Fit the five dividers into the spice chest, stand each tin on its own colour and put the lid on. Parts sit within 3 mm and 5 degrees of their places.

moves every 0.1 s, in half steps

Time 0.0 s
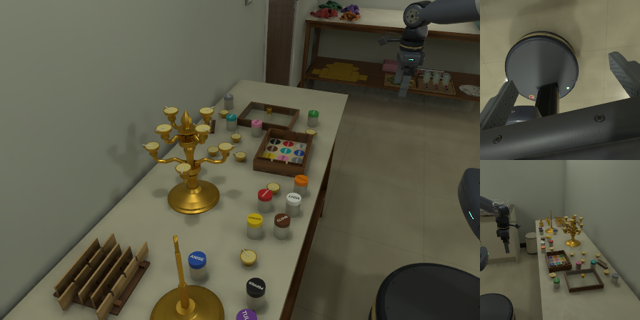C534 R633620525499600500524500597110e680529462

hold
B501502500
B505506499
B511513499
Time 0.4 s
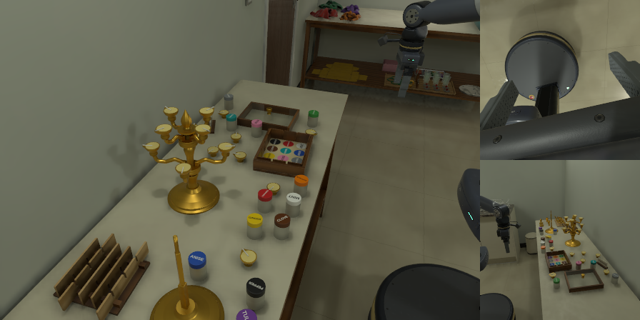C534 R632620524499600500524500597110e679529461

B516520498
B521526498
B526531497
B530537497
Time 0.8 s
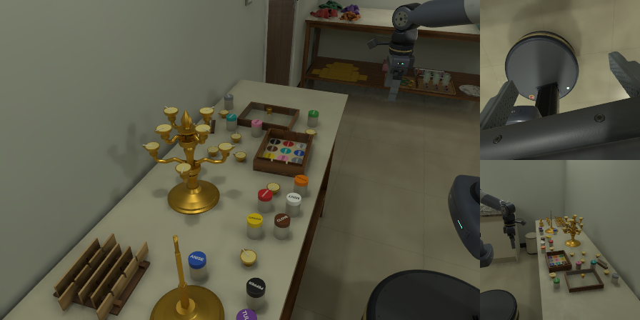C534 R620620515499600500525500597110e668529453

B533541496
B537545496
B540548496
B542551496
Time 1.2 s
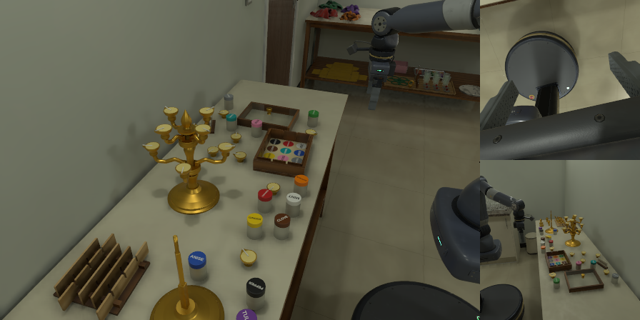C534 R600620501499600500526500597110e648529439

B544554495
B544554495
B544554495
B544553495
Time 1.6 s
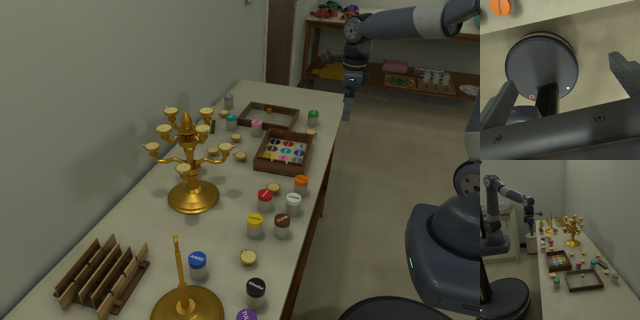C534 R576620484499600500528500596110e624529421

B543553495
R500500500 B541550496
B538547496
B536544496
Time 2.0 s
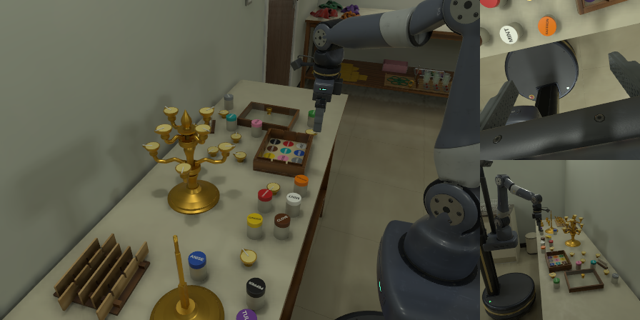C534 R554620469500600500529500596110e601529405

B532539497
B528534497
B523528497
B519523498
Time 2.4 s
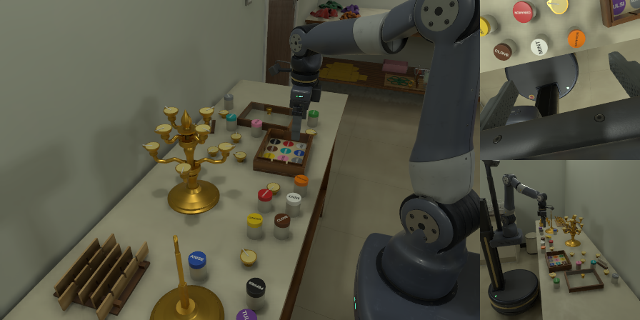C534 R541620460500600500530500595110e584529394

B513517499
B509511499
hold
hold
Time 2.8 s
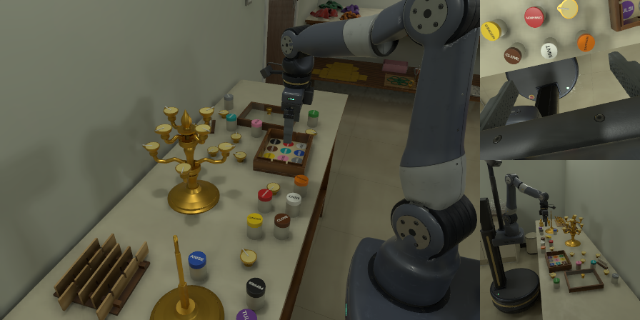C534 R536620456500600501530500595110e579529391

hold
hold
hold
R483506484500498500460
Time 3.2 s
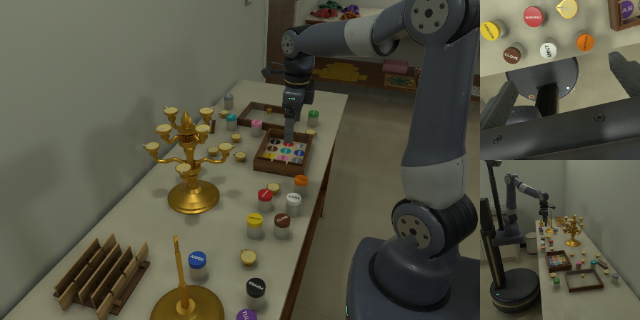C534 R536620456500600500530500595110e579529391

R464512466500492500460
R442518446500484500460
R424524433500474500460
R414528424500466500460
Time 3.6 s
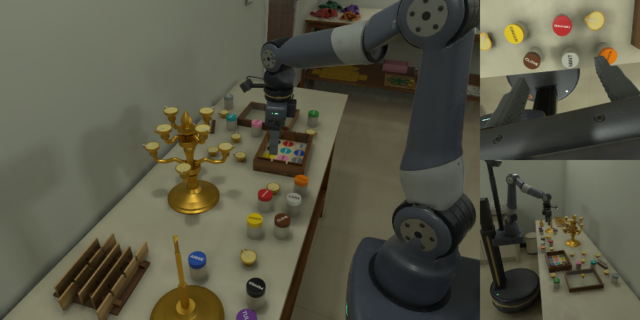C534 R522625444500600500515500599075e575529389

R410528423499460502460
R412530424499456502460
R410530425500454500460
R407530426498454499464
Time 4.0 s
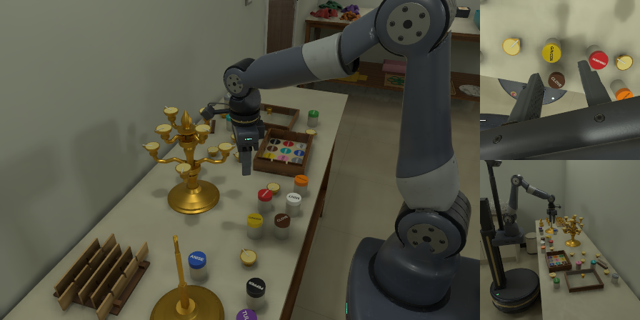C534 R502631427500600501482499598039e566531388

R406530428497454501500
R407530430499454502500
R405532431499454502500
R402532433499454502500
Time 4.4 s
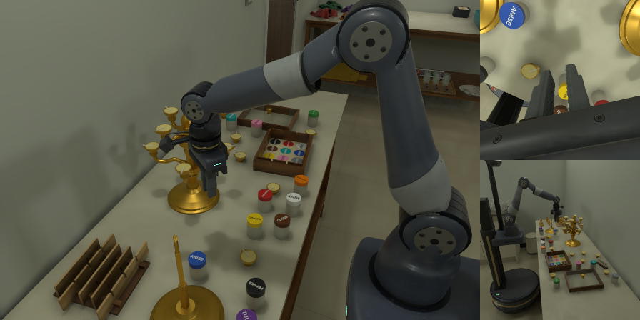C534 R481638412500600500449500586017e552537387

R403530435499454502500
R405532436499454502500
R402532437499454502500
R401532441499454502500
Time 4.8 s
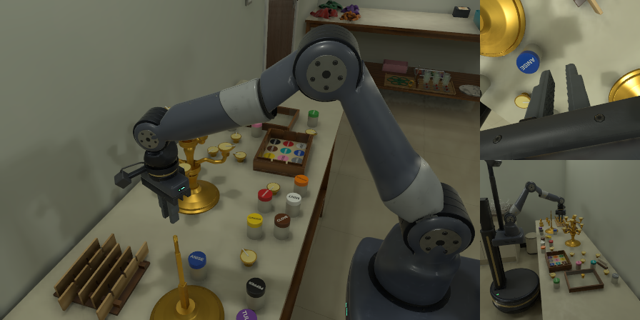C534 R459645398500600500423500563017e535547383

R400534443500456500500
R403542446500458500500
R408550450499462502500
R427560462499470502500
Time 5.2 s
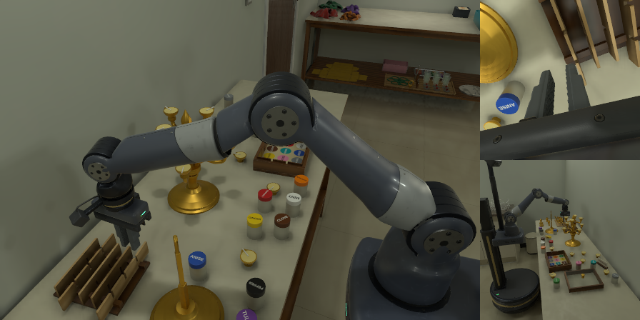C534 R438656386500600500407500537017e518564379

R448566473499478502500
R473558487499488502500
R491540496499496502500
R497518501
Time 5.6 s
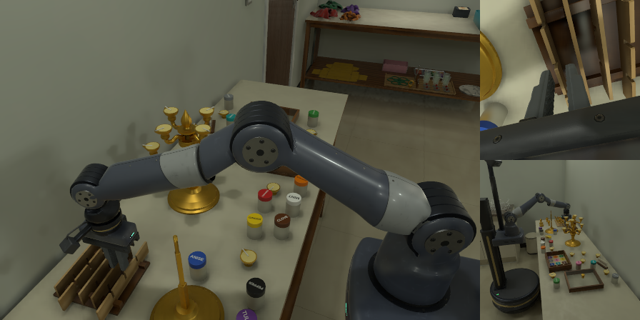C534 R432667383500600500404500529017e511576377

hold
hold
R504498501
R504502500
R508514497
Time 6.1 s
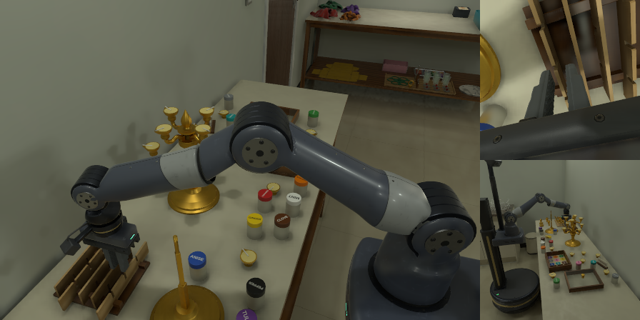C534 R432667383500600500405500530017e510576377

R511530494
R509544495
R504550500
R502542501
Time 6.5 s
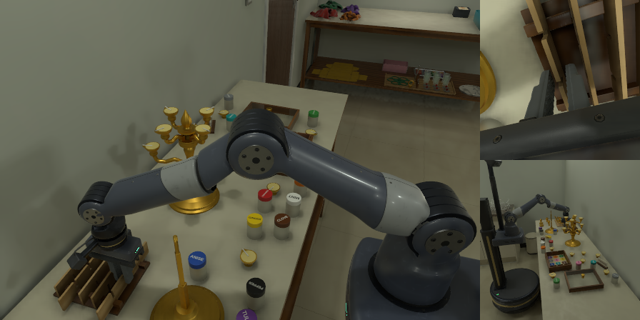C534 R434676382500600500405500530017e509579377

R502530501
R502516501
hold
hold
R502496501500500500483
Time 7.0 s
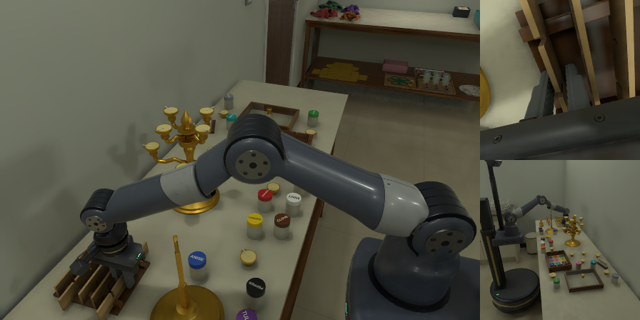C534 R434681382500600500405500530017e508581377

hold
hold
hold
hold
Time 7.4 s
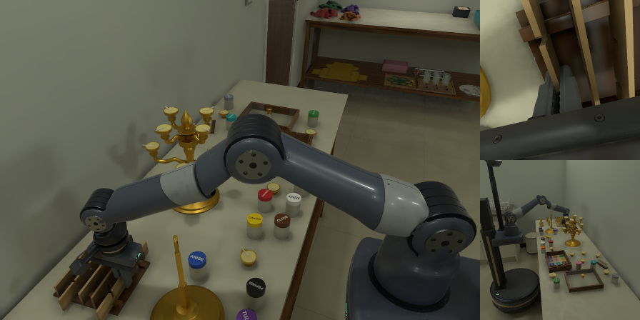C534 R434681382500600500405500530005e508582377

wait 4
R504498501
hold
R503496503
hold
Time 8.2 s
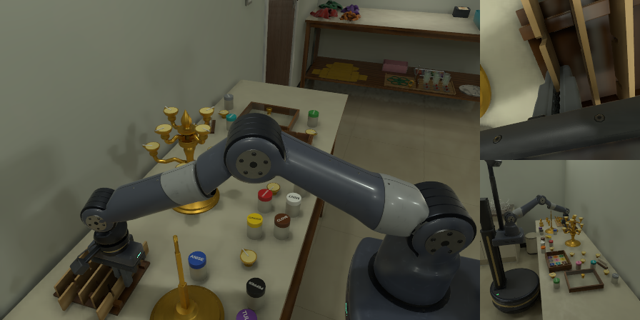C534 R434681382500600500405500530005e508581377

R504498501
hold
hold
R510498497
R519498495
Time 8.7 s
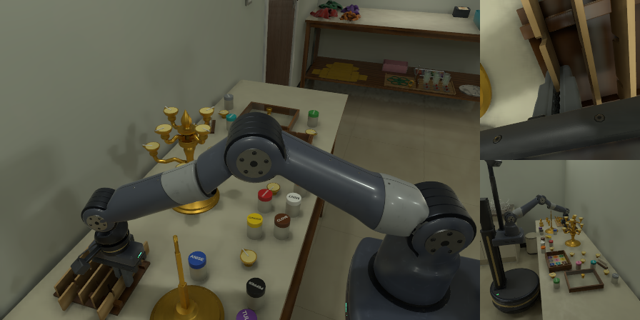C534 R434681382500600500405500530005e508580377

R524498494
R524498494
R521498496
R519498495
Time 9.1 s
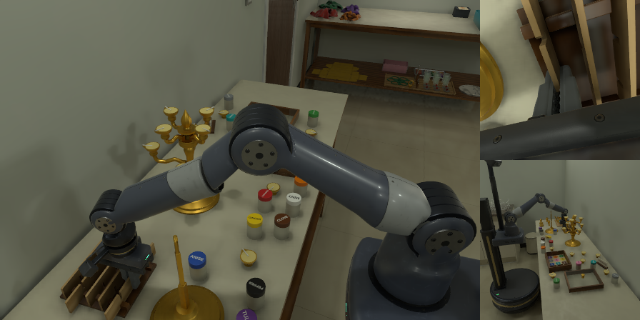C534 R439681381500600500405500530005e510576376

R512498496
hold
hold
R504474501
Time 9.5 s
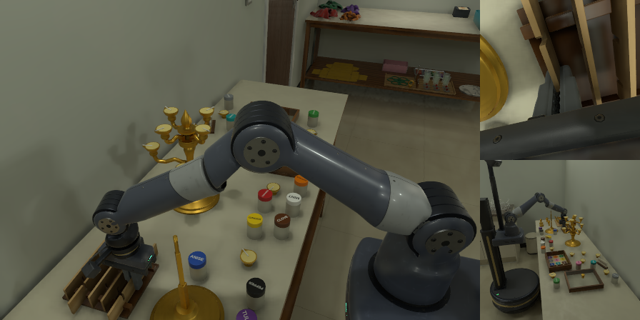C534 R440680380500600500405500530005e511575376

R504446501
R509414504500506500500
R519396507500514500500
R548404519500524500500
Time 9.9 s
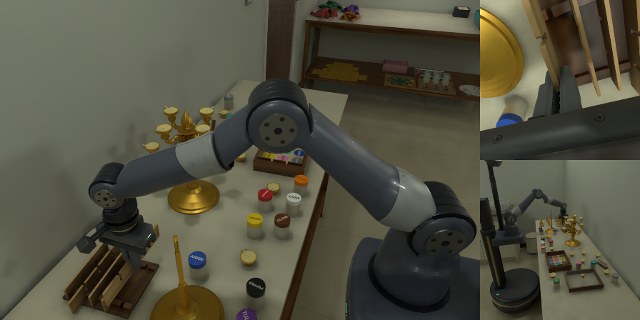C534 R443661381500600500407500537005e517565376

R581428530500536500500
R602462541500546500500
R611488547500552500500
R614498554499560497500
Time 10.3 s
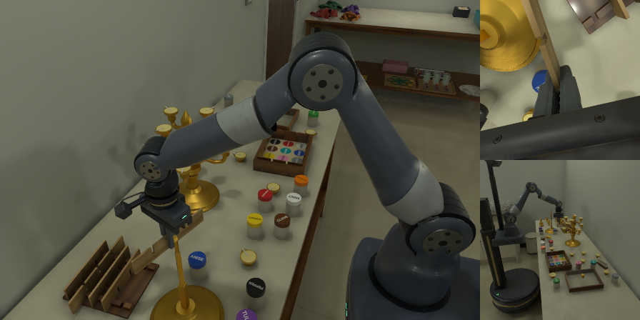C534 R466655390499600500426500567005e532548379

R613498556501564498500
R609500561501564498500
R609500567500564500500
R605500572500564500500
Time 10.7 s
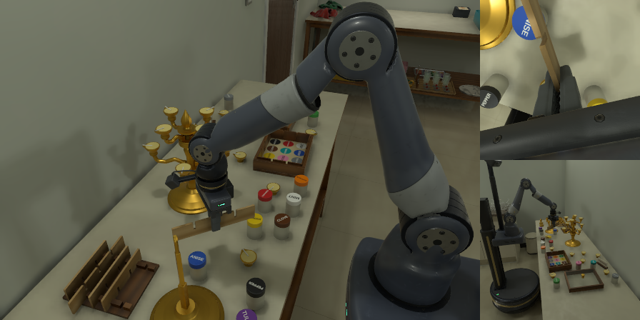C534 R489655404500600499467500594005e547539385

R599498576501564498500
R594498583501564498500
R588500587501564498500
R583500594501564498500
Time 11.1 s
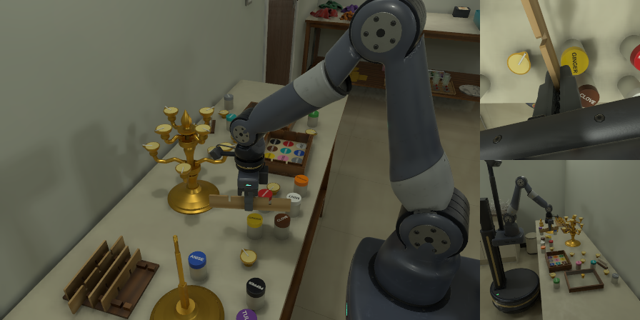C534 R507655419500600499509501600005e558535391

R578498600503566499500
R570498604503564499500
R563500607501564498500
R554500612501564498500
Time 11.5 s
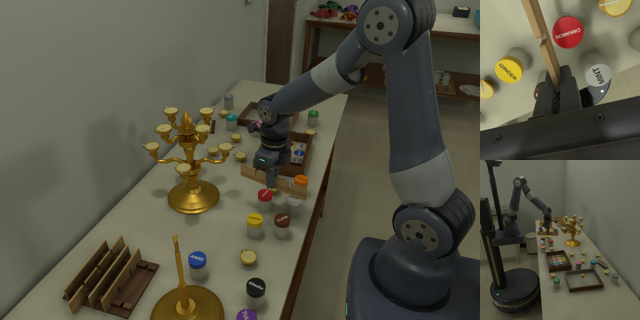C534 R525655444500600499561501579005e564535400

R548500616501564498500
R540500620503564499500
R535500622503564499500
R529498622500564500500
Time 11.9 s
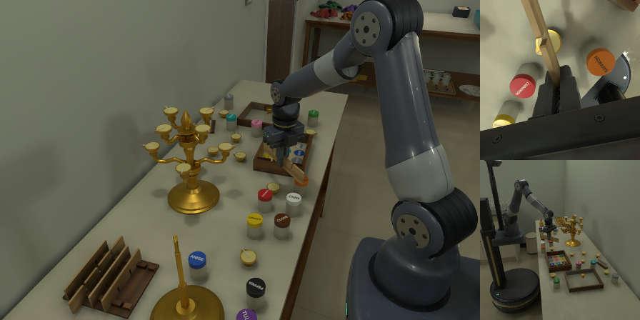C534 R533655470500600499591500541005e566540413

R523498626500564500500
R515500623503562499500
R508500624503560499500
R503500622502554501500
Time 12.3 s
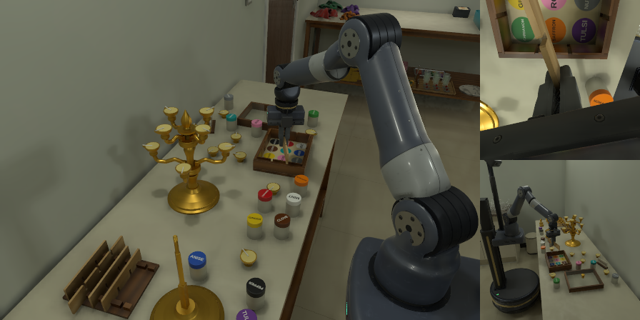C534 R536655498500600499600500495005e566552429

R501500621502546501500
R497506609503536499500
R496514591501524498500
R497524561500514500500
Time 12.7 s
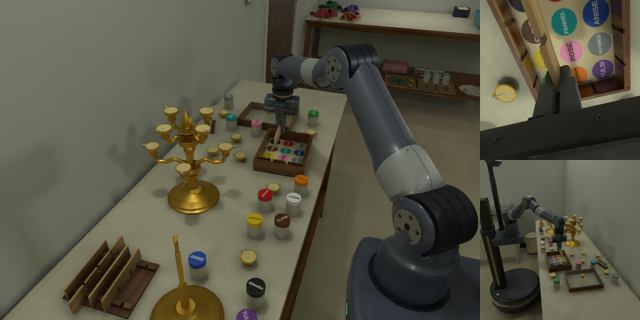C534 R536657520500600498596499471005e564570444

R498526532502506501500
R500514511
R500502500
hold
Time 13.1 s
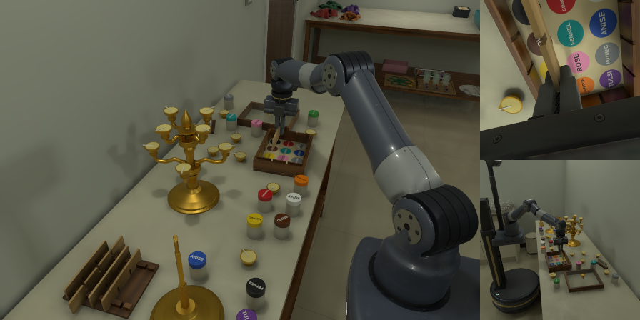C534 R536660523500600499595500470005e564575448

hold
hold
hold
R499498497
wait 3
R498522495
R497542492502500501500
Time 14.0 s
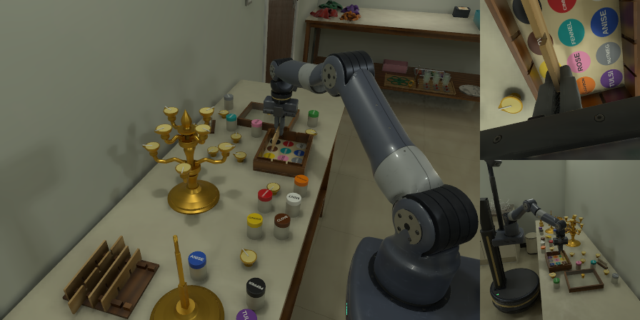C534 R536661522500600499595500470005e563576448

R498538495
R499520497
R501512498
R501508498
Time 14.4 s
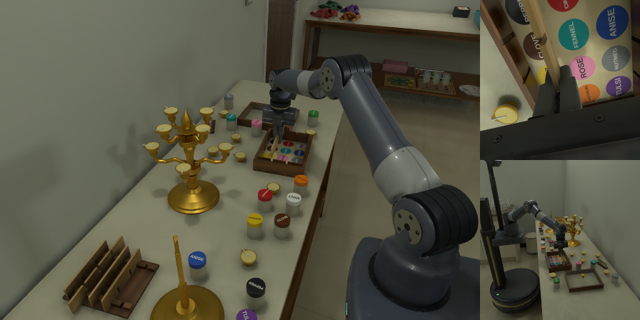C534 R535669522500600500595500470005e563578448

hold
R503500497
hold
R505498498
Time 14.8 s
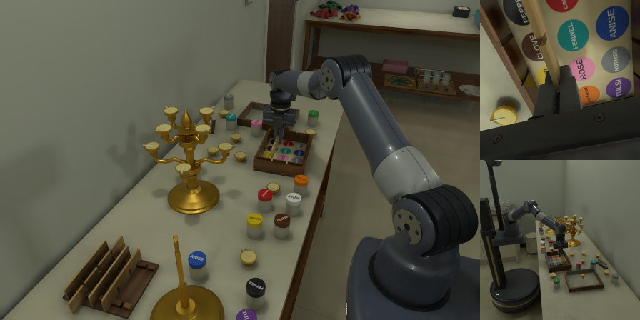C534 R535669522500600500595500470005e563578448

hold
R503498497
R503502499
R503504499
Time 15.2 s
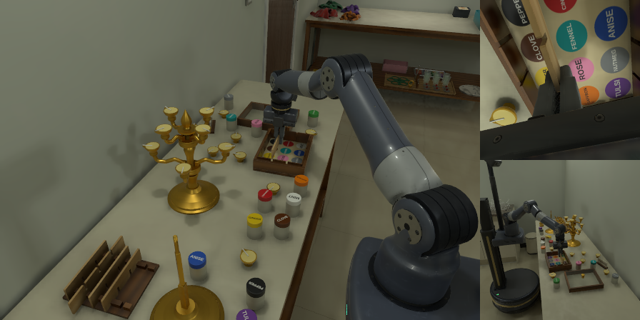C534 R536669521500600500595500469005e563577448

hold
hold
R500490500497498501500
R498480499
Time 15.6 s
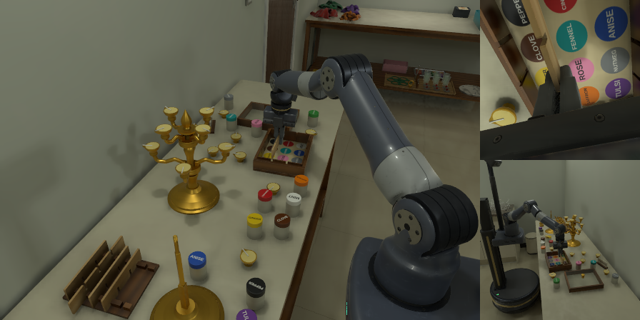C534 R536669522500600500595500470005e563577448

R499482497
R501490498
hold
hold
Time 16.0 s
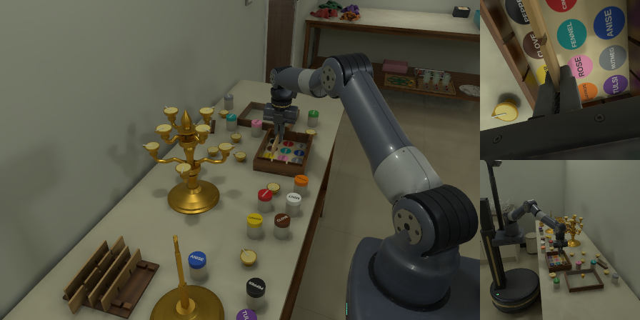C534 R536667522500600499595500470005e563577448

R501502498498500499500
R503506499
R503508499
R501508498
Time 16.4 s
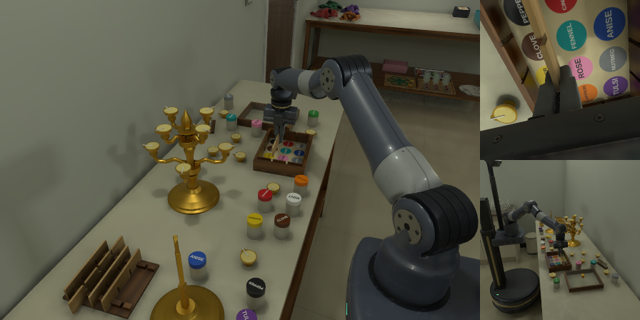C534 R536668522500600499595500470005e563578449

R499506497
R498500499
R498498499
R498498499
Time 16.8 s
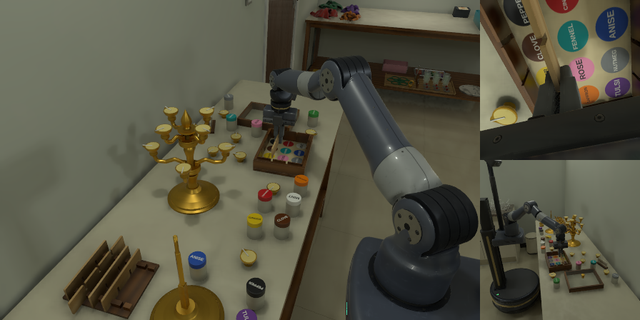C534 R536669522500600499595500470005e563579449

R498498499
R498500499
hold
R500504500
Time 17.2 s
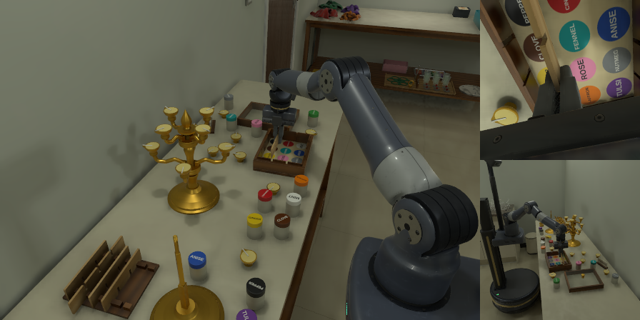C534 R535669522500600499595500470005e563579449

hold
hold
R503492497
R504482495
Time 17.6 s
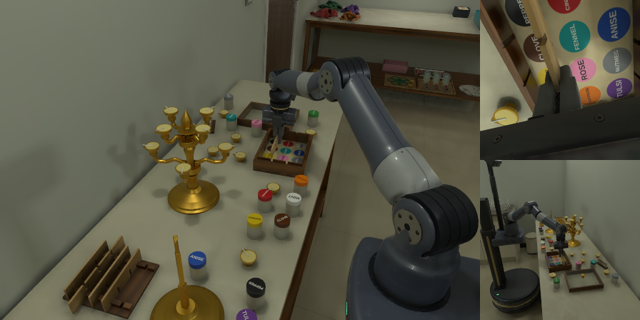C534 R535669522500600499595500470005e563579449

R504482495
hold
hold
hold
R499502497
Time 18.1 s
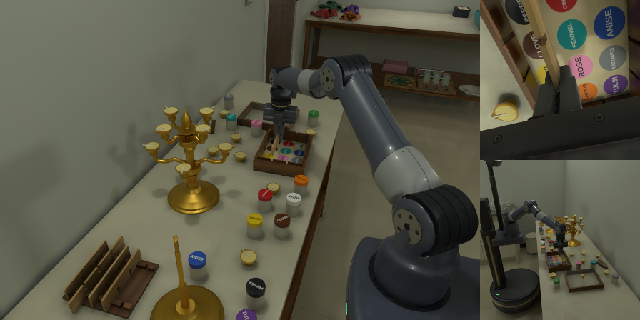C534 R536667522500600498595500470005e563578449

R499506497
R499510497
R501508498
R501504498
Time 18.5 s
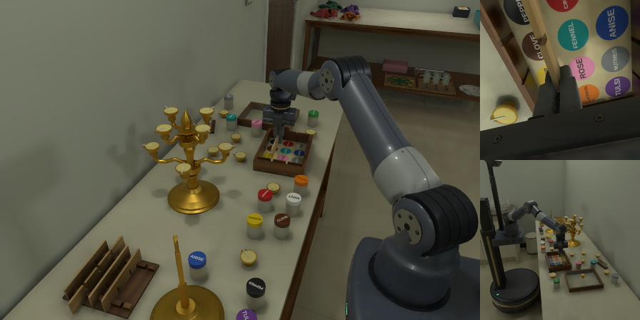C534 R535669522500600498595500470005e563579449

R503500499
R503498497
R505498498499500502500
hold
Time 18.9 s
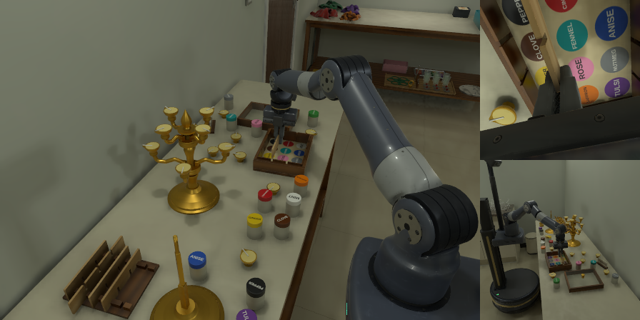C534 R536669521500600499596500470005e563578449

R503500497
R503502499
R503502499
R503502499
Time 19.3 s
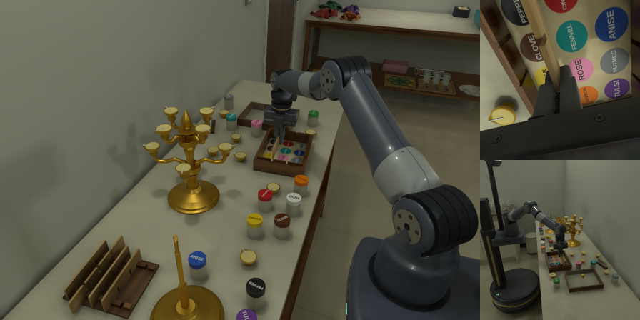C534 R536670522499600498596500471005e563579449

hold
hold
R502506501505502498500
R499508502510502497500
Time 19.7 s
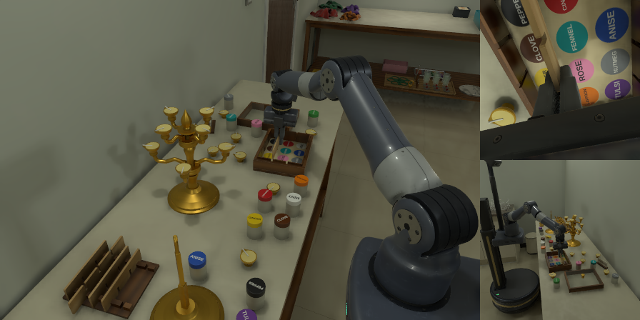C534 R536670522499600499596500470005e563579449

R496508499
R496506494
R496506494500500500500
R499508497498500499500
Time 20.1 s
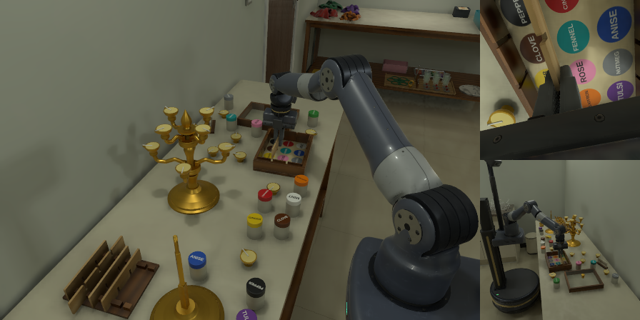C534 R535672521500600500595500470005e563578449

R500514500497500501500
R501522503497502501500
R501526503
R500530500503500499500
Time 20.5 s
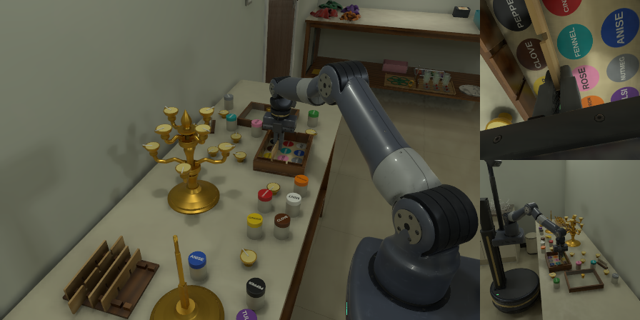C534 R536676522499600498595500469005e563582451

R499522497
R499528497
hold
R499528497
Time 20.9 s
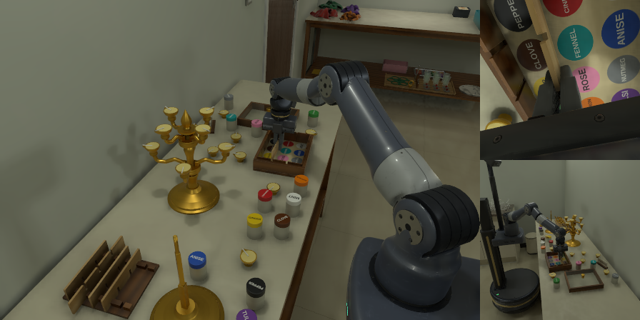C534 R536676522499600500595501470005e562582451

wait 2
R499512497
R499498497
R500482496
R499464497
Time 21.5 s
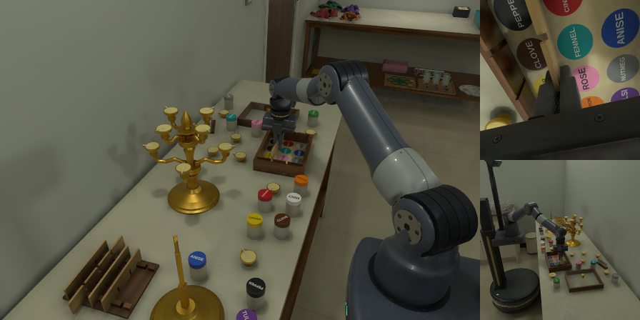C534 R536675522500600499595500470005e563581450

R501456498
R501460498
R501462498
R501468498
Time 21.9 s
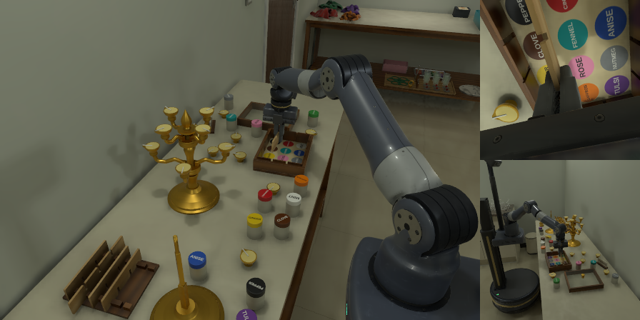C534 R535667522499600499595500470005e563577448

R501482496
hold
R501498498
hold
R497498501
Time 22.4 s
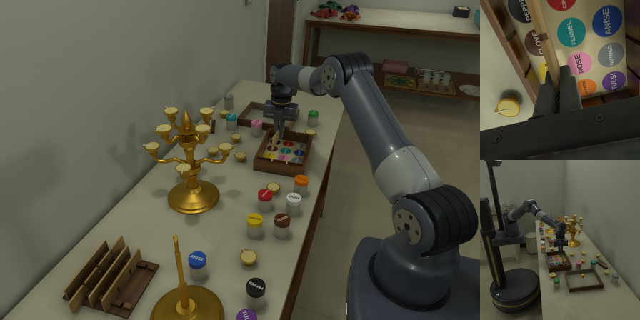C534 R536664522499600499595500470005e563576448

R483494506
R465490512
R452492517
R446500521
